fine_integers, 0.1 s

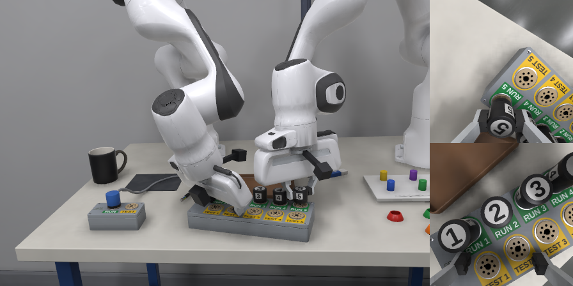R 503 -183 55, -34 26 -91, 61 79 0, 80. L 471 -13 73, 10 7 -99, 54 -84 0, 31. Camera 1305 0 444, -93 -22 -29, -21 97 -7
50299,-18260,5477,-8714,-25788,-1935,7999,47076,-1320,7331,-29761,-8714,-1730,3105

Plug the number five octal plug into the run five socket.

50172,-18246,5086,-8680,-25768,-1968,8000,46965,-1225,6331,-29763,-8745,-1745,28
